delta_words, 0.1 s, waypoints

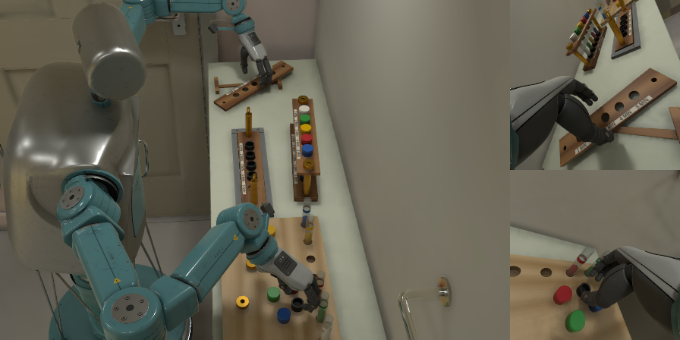R 94 1003 616, 13 99 1, 81 -10 -58, 34, tips 15 22 124, 21 72 126, 4 71 125. L 2 1017 1394, 0 100 0, -67 0 74, 68, tips 15 -5 124, 21 -88 126, 5 -88 125. Base. Camera 1066, 0 72 70, 100 0 0

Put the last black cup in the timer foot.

R up 1 ccw 1t500500500m500499500 L right 0 close 1t500499500i500500500m500500500 B500500500
